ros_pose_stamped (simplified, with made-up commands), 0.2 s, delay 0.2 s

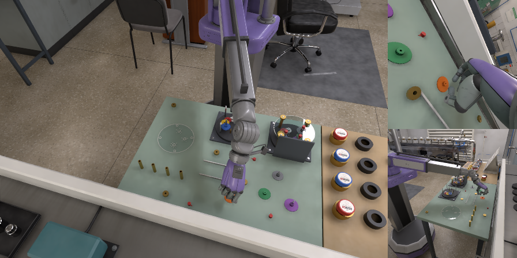R 770 408 30, 12 -25 -96, 88 48 -1, 1, tips 18 33 104, 19 62 105, 6 37 87, -8 31 78, -18 32 70. Base. Camera 1145 536 852, -52 -36 -77, -54 84 -4
pose: {position: {x: 0.7700, y: 0.4080, z: 0.0302}, orientation: {x: 0.504, y: 0.853, z: -0.075, w: 0.118}}
gripper: {position: 0.0012}
thumb: {thumb_x: 0.0178, thumb_y: 0.0333, thumb_z: 0.1040}
index: {index_x: 0.0185, index_y: 0.0625, index_z: 0.1045}
middle: {middle_x: 0.0064, middle_y: 0.0366, middle_z: 0.0868}
ring: {ring_x: -0.0083, ring_y: 0.0313, ring_z: 0.0783}
little: {little_x: -0.0178, little_y: 0.0318, little_z: 0.0703}
base: {forward: 0.0000, left: 0.0000, turn_left: 0.000}

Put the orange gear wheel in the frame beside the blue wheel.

pose: {position: {x: 0.7753, y: 0.4099, z: 0.0248}, orientation: {x: 0.492, y: 0.859, z: -0.070, w: 0.122}}
gripper: {position: 0.0007}
thumb: {thumb_x: 0.0178, thumb_y: 0.0334, thumb_z: 0.1040}
index: {index_x: 0.0185, index_y: 0.0624, index_z: 0.1045}
middle: {middle_x: 0.0064, middle_y: 0.0367, middle_z: 0.0870}
ring: {ring_x: -0.0083, ring_y: 0.0304, ring_z: 0.0770}
little: {little_x: -0.0175, little_y: 0.0320, little_z: 0.0711}
